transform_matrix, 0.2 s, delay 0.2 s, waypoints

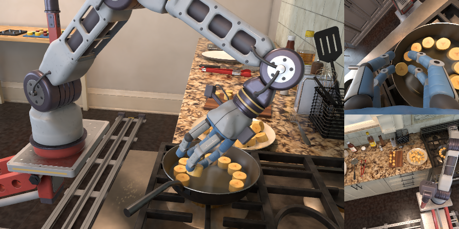R 727 -286 1048, -61 -2 -79, 47 79 -39, 26, tips 18 -21 147, 18 21 147, -18 21 147, -18 -22 147. Base. Camera 742 -868 1398, -10 91 -40, 99 12 3
matrix: -0.637 0.474 -0.608 0.727 0.611 0.792 -0.023 -0.286 0.470 -0.386 -0.794 1.048; gripper: 0.026; thumb: 0.018 -0.021 0.147; index: 0.018 0.021 0.147; middle: -0.018 0.021 0.147; ring: -0.018 -0.022 0.147
base: 0.000 0.000 0.000

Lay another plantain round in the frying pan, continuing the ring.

matrix: -0.639 0.473 -0.607 0.727 0.611 0.792 -0.025 -0.285 0.468 -0.386 -0.794 1.037; thumb: 0.018 -0.020 0.147; middle: -0.018 0.016 0.146; ring: -0.018 -0.017 0.146
